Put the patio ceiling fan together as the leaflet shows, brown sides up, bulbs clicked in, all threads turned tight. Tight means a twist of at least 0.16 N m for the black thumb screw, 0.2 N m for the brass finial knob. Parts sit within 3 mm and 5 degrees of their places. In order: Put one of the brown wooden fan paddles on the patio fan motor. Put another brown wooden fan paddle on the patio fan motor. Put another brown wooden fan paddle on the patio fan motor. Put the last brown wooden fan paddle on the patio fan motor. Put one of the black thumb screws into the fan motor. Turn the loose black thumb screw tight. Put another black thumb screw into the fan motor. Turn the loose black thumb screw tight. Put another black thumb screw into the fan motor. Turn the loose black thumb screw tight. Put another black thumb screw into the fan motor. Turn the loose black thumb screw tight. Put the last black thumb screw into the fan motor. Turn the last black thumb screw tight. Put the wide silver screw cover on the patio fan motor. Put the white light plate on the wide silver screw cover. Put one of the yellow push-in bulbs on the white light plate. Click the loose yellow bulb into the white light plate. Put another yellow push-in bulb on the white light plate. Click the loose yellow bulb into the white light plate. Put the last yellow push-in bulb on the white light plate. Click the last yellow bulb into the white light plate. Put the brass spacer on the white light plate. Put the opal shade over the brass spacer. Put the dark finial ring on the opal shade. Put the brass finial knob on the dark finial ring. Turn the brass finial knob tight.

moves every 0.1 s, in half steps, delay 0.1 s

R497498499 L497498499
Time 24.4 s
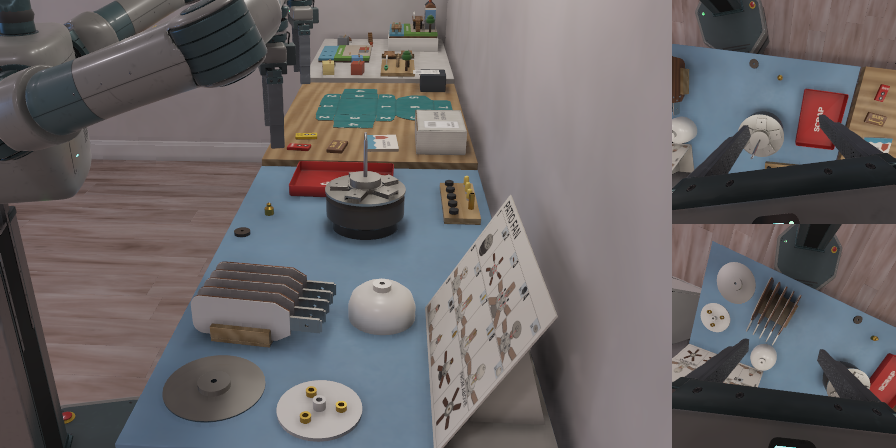C525 R474595556500600500484500599128e463536472 L482596679500600500484500599128e406540716

B499503496
B498513486
R497498499 L497498499 B497525472
B496537459
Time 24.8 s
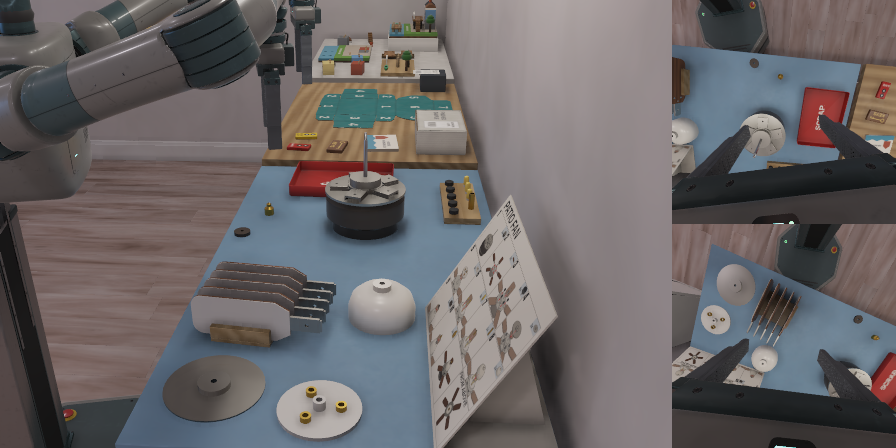C525 R472595555500600500487500599128e461535472 L485596677500600500487500599128e408540717

B495547449
B494555440
B494561433
B494563430
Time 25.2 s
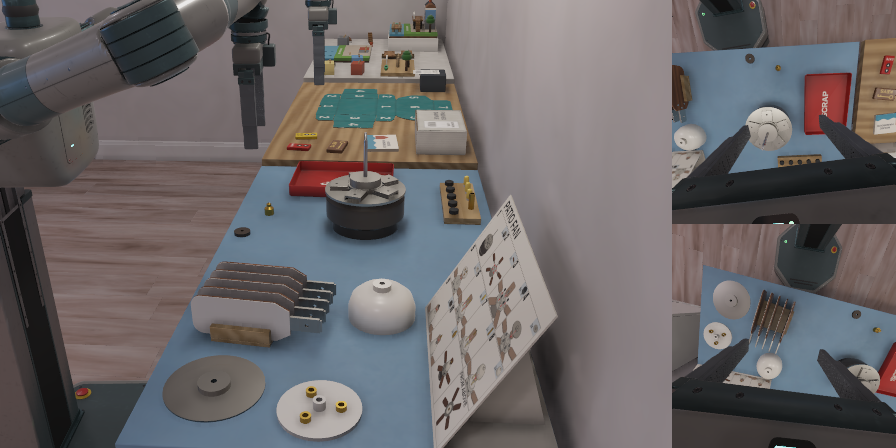C525 R463595556500600500503500600128e441535475 L495596675500600500503500600128e425540725

B495563430
B495560433
B495556438
B495548446
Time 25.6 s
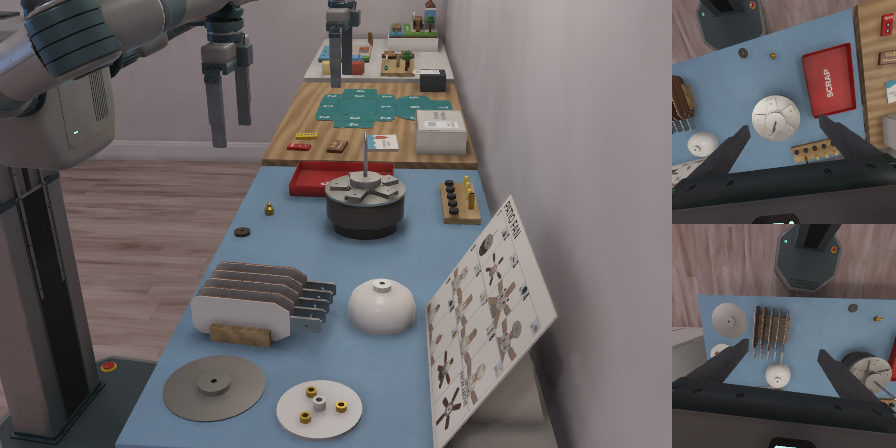C525 R453595558500600500524500597128e413536483 L509596668500600500524500597128e451540731

B496539456
B497527469
B498515483
hold
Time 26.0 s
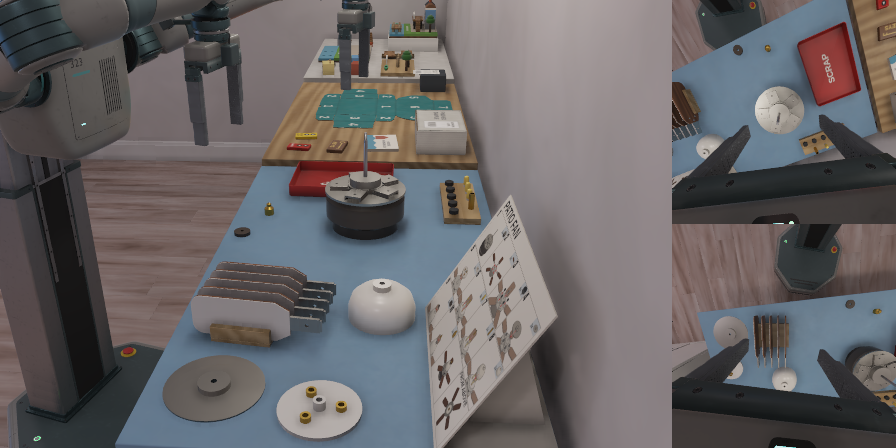C525 R447595560500600500535500594128e397536492 L516596662500600500535500594128e468540731

hold
hold
hold
hold
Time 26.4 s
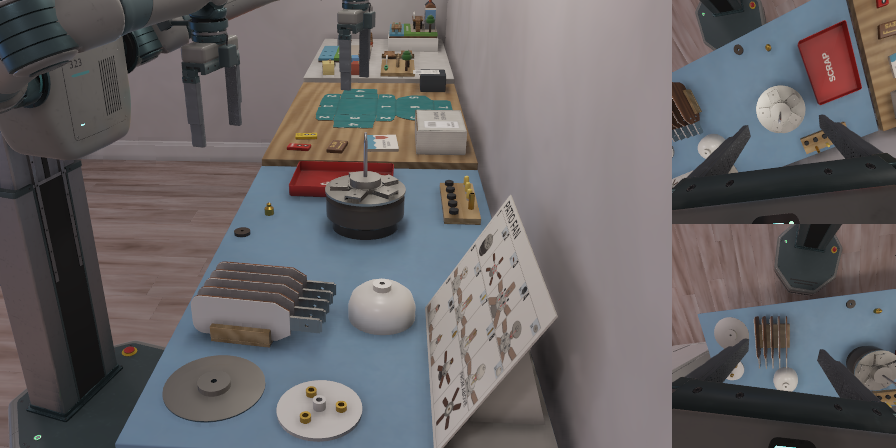C525 R447595559500600500536500593128e396536492 L516596661500600500536500593128e469540731

hold
hold
hold
hold
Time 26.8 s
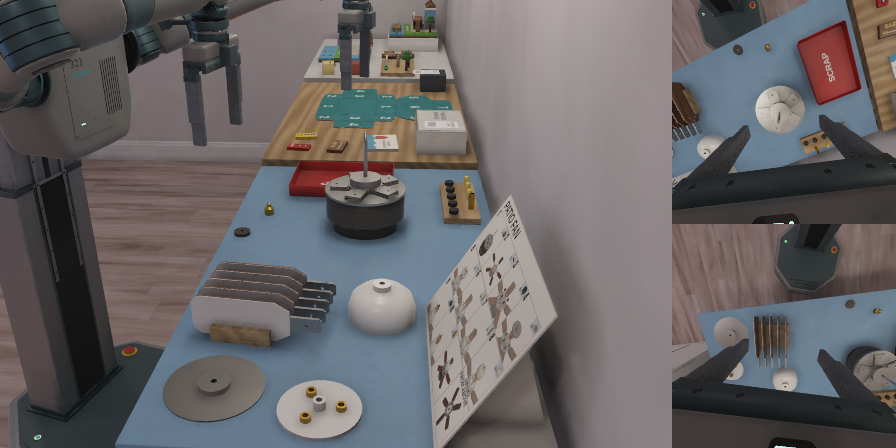C525 R447595560500600500536500593128e396535492 L516596662500600500536500593128e469540732

R500524496500498500500 L500522496502486504500
R506554490500496500500 L504550494502472510500
R513596485500492500500 L507590488504452518500
R518624478500490500460e514576482 L513618481505438524491
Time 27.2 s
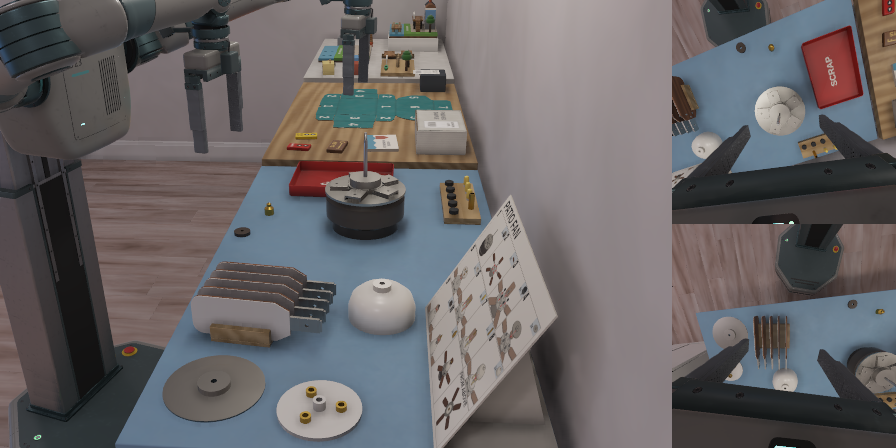C525 R447600559500600500534500594128e396538492 L516601661497600501527500596128e470542731

R521644475500488500460e514586482 L513636476503426530500
R521652475500488500460e512588483 L514644473499422531492
R521654475501486497460e513590490 L514644473497422530500
R520654477501486497460 L514638473495424527497
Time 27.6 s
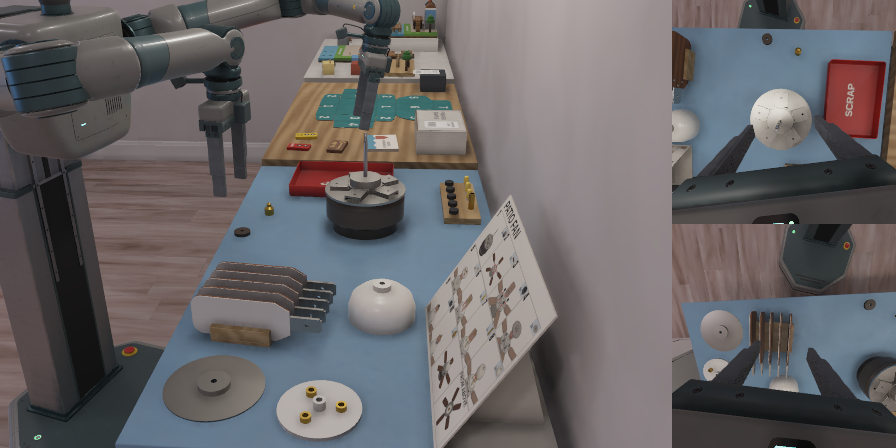C525 R452624555499600500528500596071e399550489 L519623657480598497486500599111e475551724

R521652475501486497473 L512616479493436523500
R519646475499488498478 L509588482492450517500
R517624479499490498500 L506552489495470509500
R511594486499492498500 Le503514492
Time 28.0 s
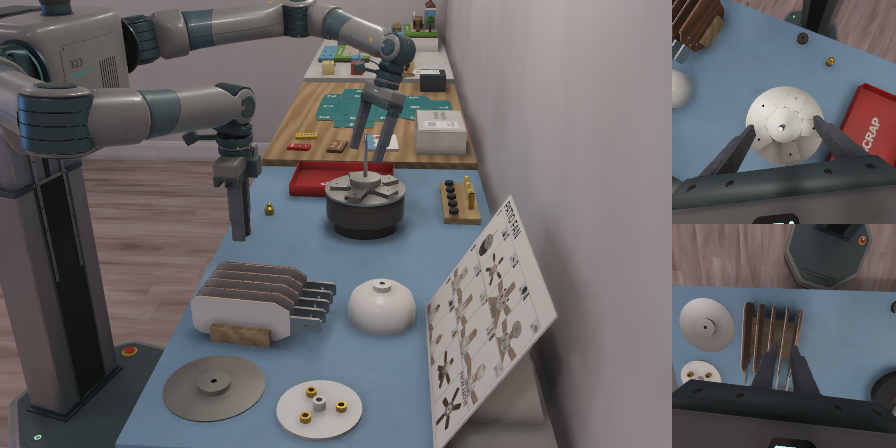C525 R456649551499600500521500598024e400565488 L522642654470594485453499588108e478564721

R505556491
R502526495
hold
hold
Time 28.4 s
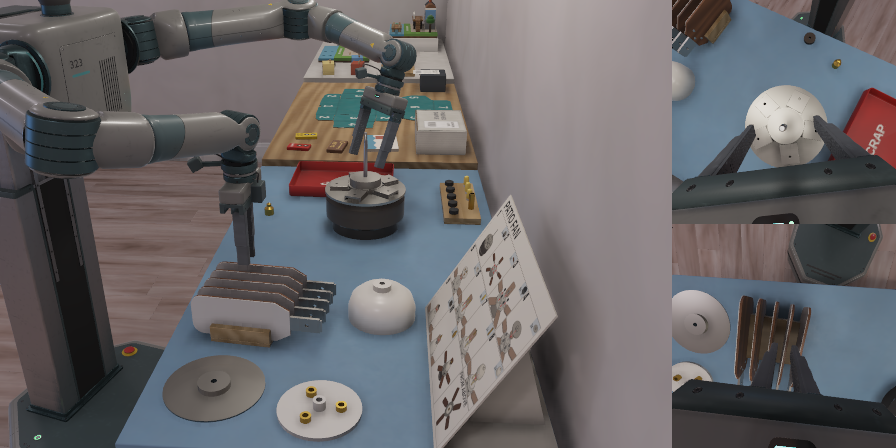C525 R457658550500600500518500598024e401573488 L522644653470594483450499586108e479565721

hold
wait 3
R496496500 L494494501
hold
hold
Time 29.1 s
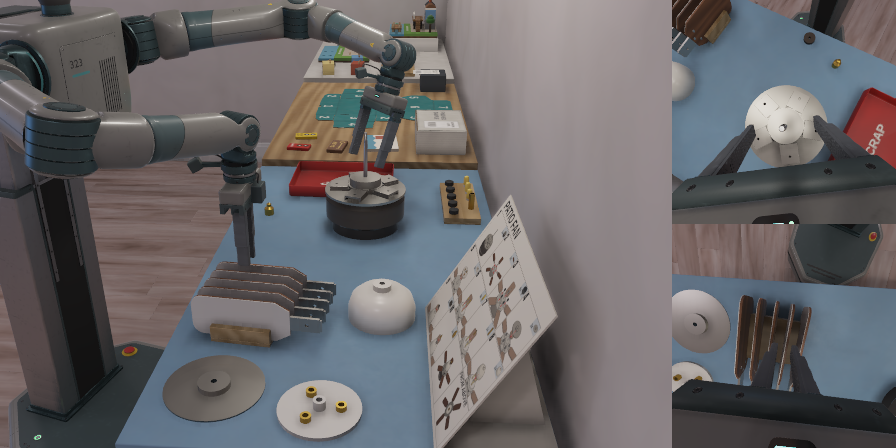C525 R457658550500600500518500598024e401573488 L522644653470594483450500586108e479565721

hold
L497498499
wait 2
R498520505500502500500 L497520499
R499542507500504500500 L499542498
R499564507e515532513 L499564498498498501500
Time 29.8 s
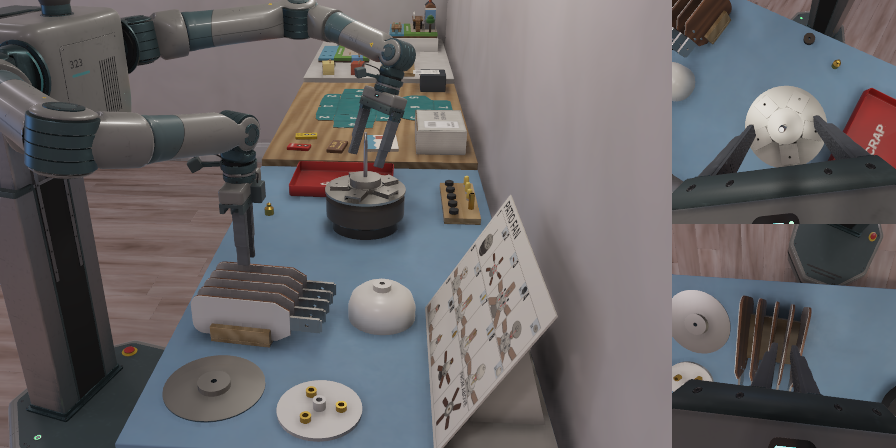C525 R457659550500600500518500598024e401573488 L522644653470594483450500586108e478565721

R500570504e512538512 L500570500
R499562503500502500500 L498564501
R498550501 L496550502499500498500
R498530501 L496530500
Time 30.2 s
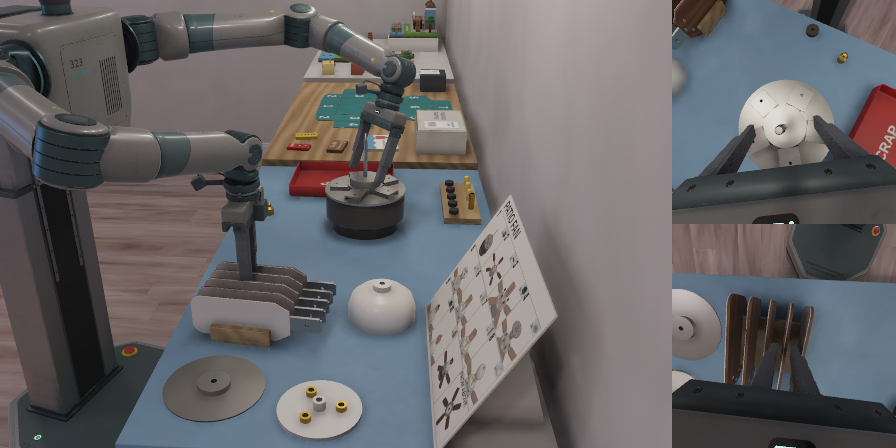C525 R457669551500600500520500598024e403579490 L522655653470594482449500586108e479571720

hold
hold
hold
R497498499500500500476 L497500499500500500460
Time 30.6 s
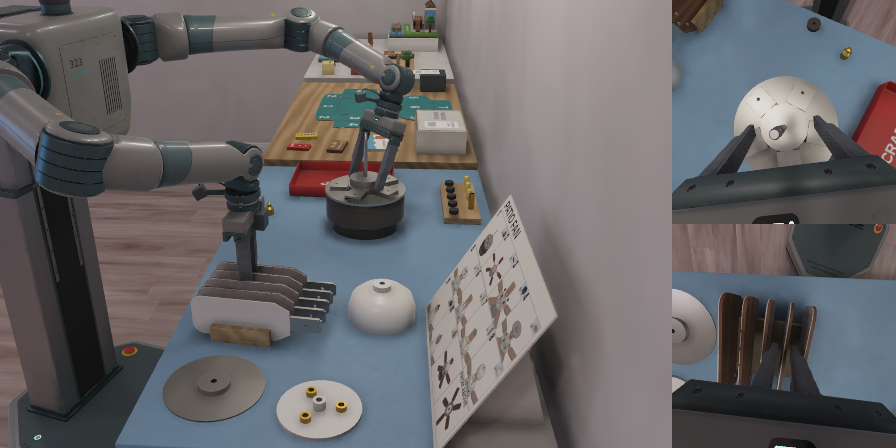C525 R457673551500600500520500598024e403581490 L522659653470594482449500586108e479573720

L497500499500500500460
L497500499500500500460
L499500498500500500460
L499500498500500500490
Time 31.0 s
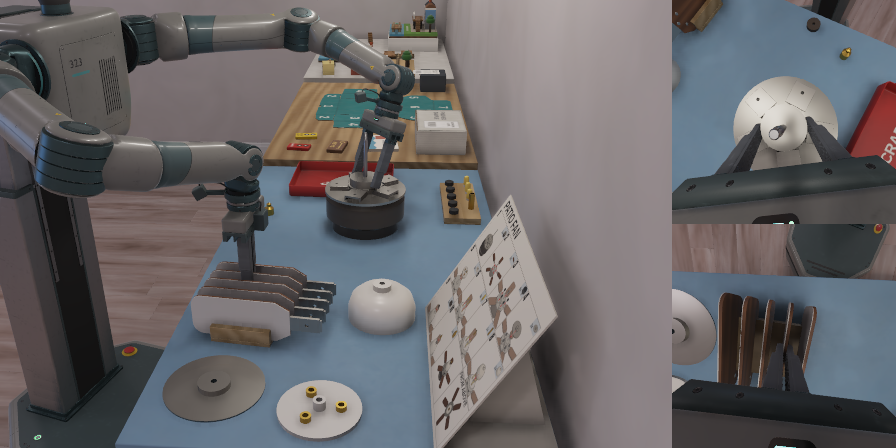C525 R457673551500600500520500598005e403581490 L522659653470594483449500586080e479573720

L497500499500500500490
L497500499500500500490
hold
L497498499500498500500
L493490494500492500500
L486484489500482500500
L478482482500468500500
L470482474500456500500
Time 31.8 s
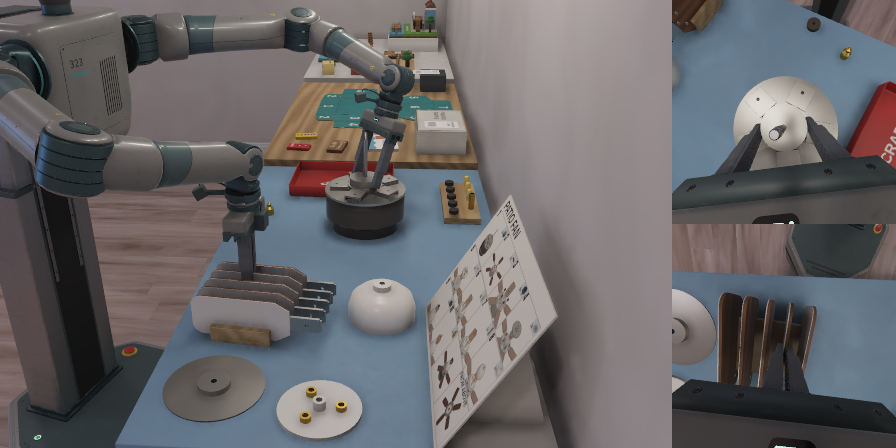C525 R457673551500600500521500598005e403581490 L521659653471594482448500586080e479572720

L466482470498452501500e490486527
L467482467496454502500e492486521
L468482464496456502500
L472480464496460502500
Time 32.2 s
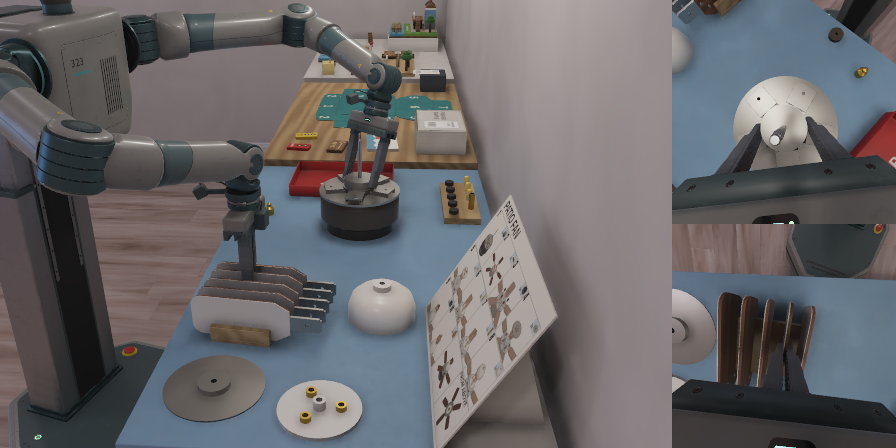C525 R457673551500600500520501598005e403581490 L517659652477595477428500570080e476570727

L478482468495472503500
hold
hold
hold
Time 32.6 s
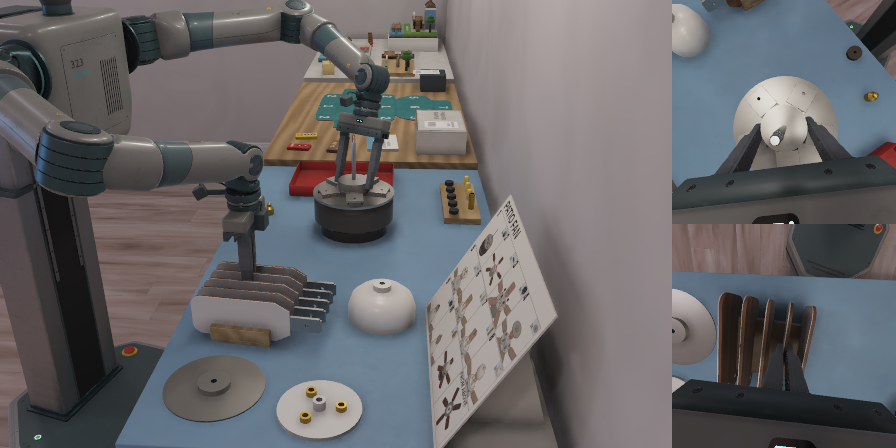C525 R457673551499600500520500598005e403581490 L514659648482595473417500555080e475569730

hold
hold
hold
hold
R496500497
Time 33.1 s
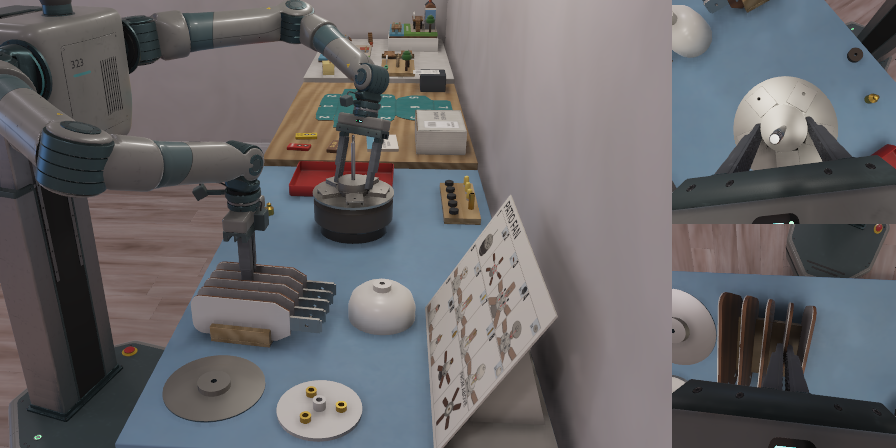C525 R457673551499600500520500598005e403581490 L514659648482594472416500555080e475569730

hold
hold
L499482483498498501500
L497482479498496501500
L499490478
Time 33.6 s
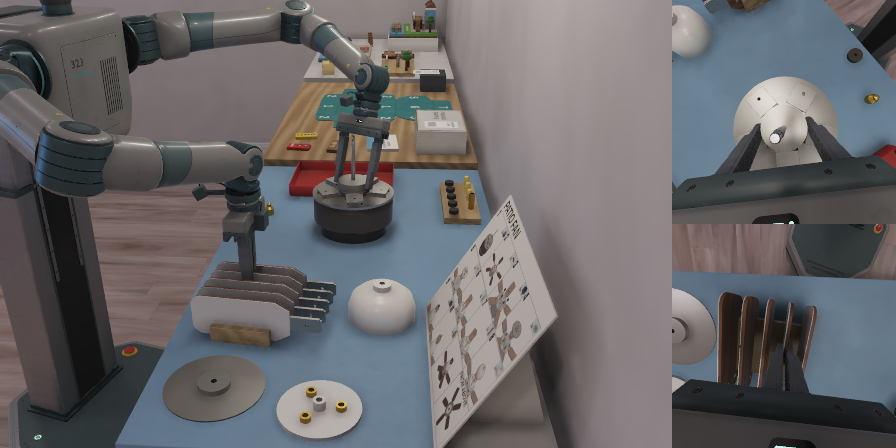C525 R457673551500600500520500598005e403581490 L514659648482594472416500555080e475569730

L500500480
L500502482
L500502482497500499529
hold
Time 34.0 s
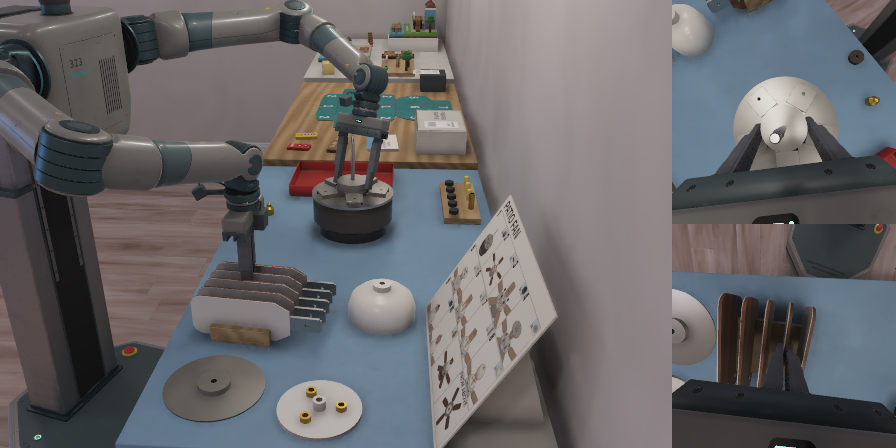C525 R457673551500600500520500598005e403582490 L513659648482594472415500553080e475569730

L500502482498500501500
L496502497
hold
hold
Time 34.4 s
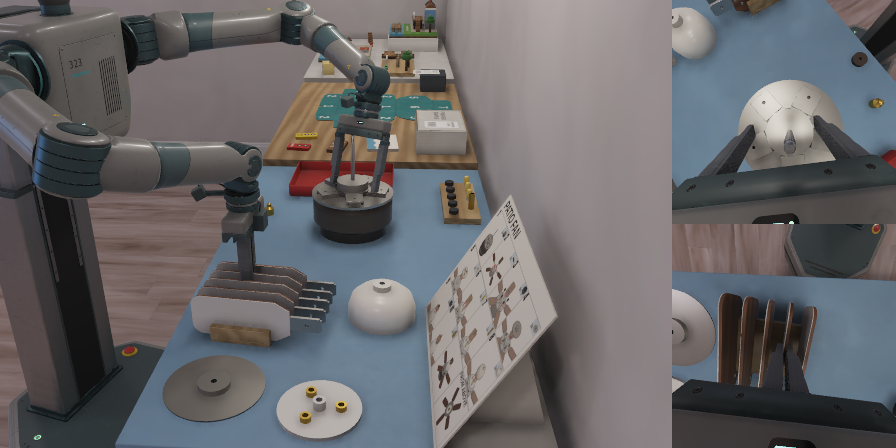C525 R457673551500600501521499598005e402582490 L514659645482594471416500554108e476569728

hold
hold
R496472497 L496472500
R496442497 L496440500500498500500
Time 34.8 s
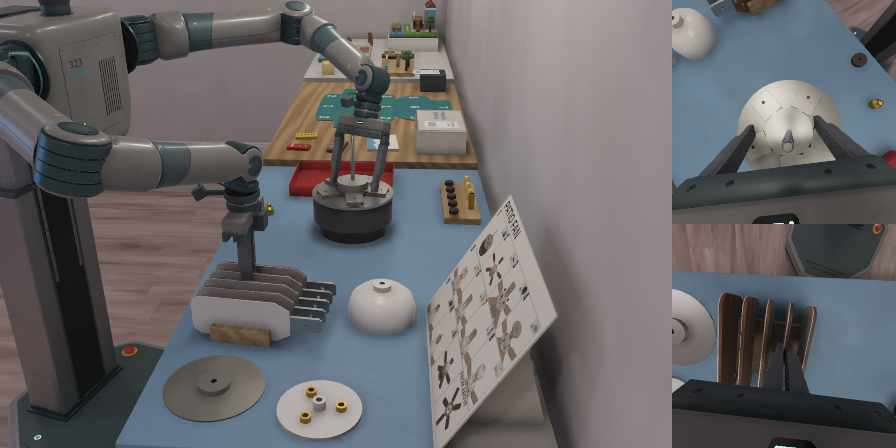C525 R457673551500600500520500598005e403582490 L514659645482594471415500553108e476570729

R497412499 L493398494501494497500
R496396500502500499500 L486370489503486496500e491434509
R497388508506500499500 L474356477505470497500e486418509
R497388521516500497500 L461354463509452496500
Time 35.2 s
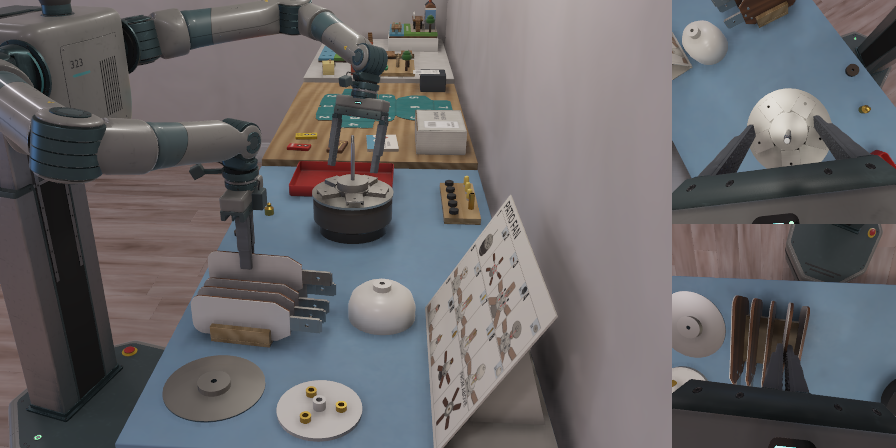C525 R457660551500600500521500598005e402575489 L513643644484594471413501549109e474563731

R498398552536502492500 L448366450512434497500
R496408581558504486500e445506462 L437380441514424498500
R496420604576506482500e430532454 L430400436517414499500
R496428614585506478500 L424414432518410500500
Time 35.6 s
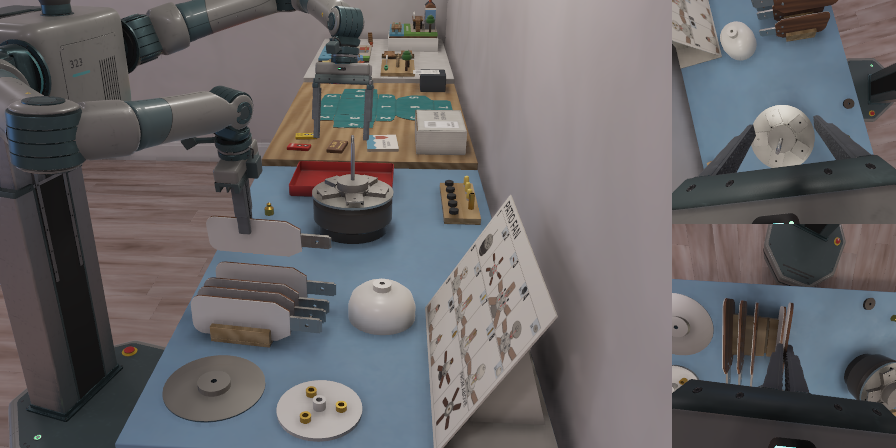C525 R457644560505598521521478595005e397570485 L505622636496596474401500515109e471548731

R498432618588508476500 L421428431517406503500e495394414
R499434620590508475500 L419438432518404505500e494396399
R497434621592508474500 L417446431517402508500e491400387
R499434620594508474500 L413454433518402509500e489410377
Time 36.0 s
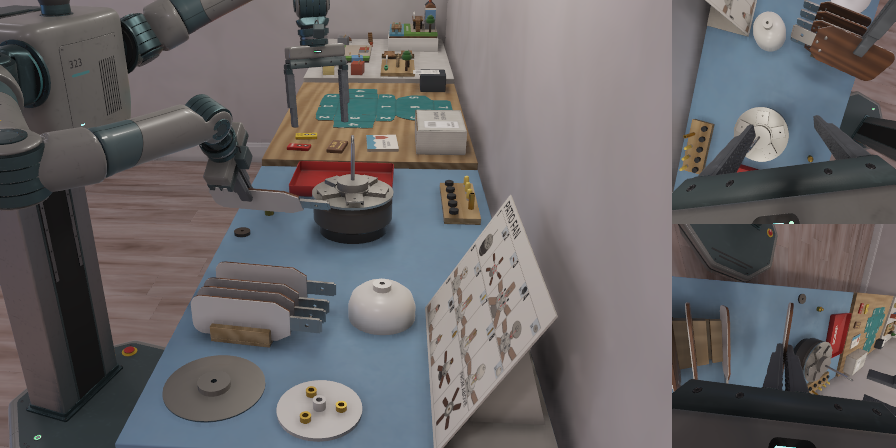C525 R456633580517575564519434573005e385580478 L493610625506599485407500463109e470531719

R497436612591508473500 L416464434514406511500e485422379
R498440603585508473500 L420474438512410512500
R497446592578508474500e463658539 L424484443510416513500
R499452582571508478500e467666557 L431496448508424512500
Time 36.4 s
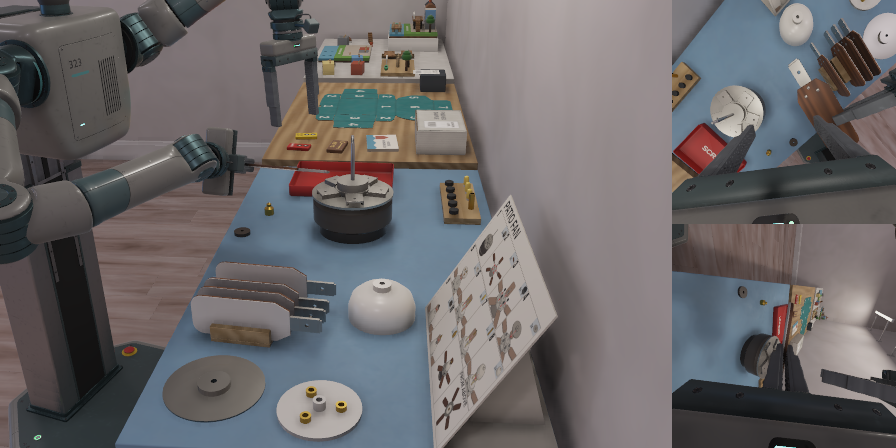C525 R455623598527533591509406531005e376601478 L479605613505600496439500421109e468516700

R500460566558508482500 L444504460507440510500
R500474542539506488500 L464506475503462507500
hold
hold
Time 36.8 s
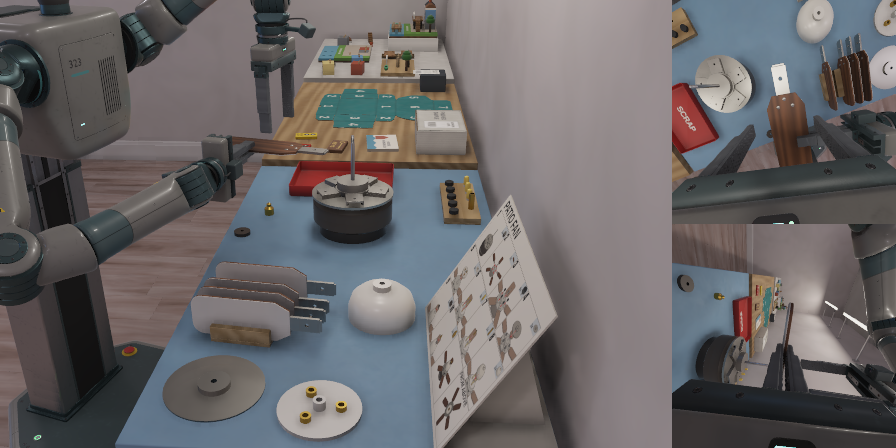C525 R455617607532502595501400502005e372624486 L471605607500600501467501406109e466511688

hold
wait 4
R497498504
R498498505 L500498504
hold
